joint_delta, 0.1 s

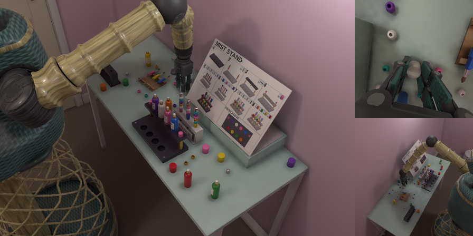R joints 116 7 30 92 -51 -40 51, 771 -29 813, 0 0 -100, -1 100 0, 27. Torso joints 656. Base. Camera 25 -1104 1901, 39 59 -71, 83 -55 0

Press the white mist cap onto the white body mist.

R524505505513511488495473 B500500500
